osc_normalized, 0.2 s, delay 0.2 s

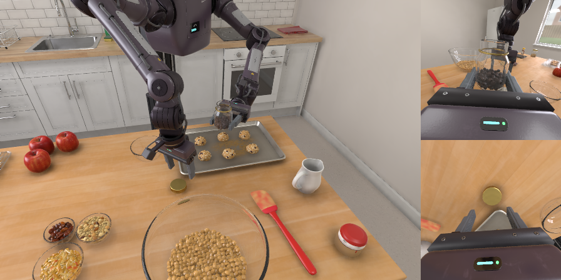R 401 -507 70, 2 14 -99, -100 3 -2, 72. L 446 -334 162, 5 -100 0, -100 -5 0, 59. Camera 770 -935 597, -42 69 -59, 85 53 0

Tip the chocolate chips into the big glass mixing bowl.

[0.061, 0.186, 0.207, 0.400, -0.037, -0.037, -0.65, 0.000, 0.000, 0.000, 0.000, 0.000, 0.000, 0.09]
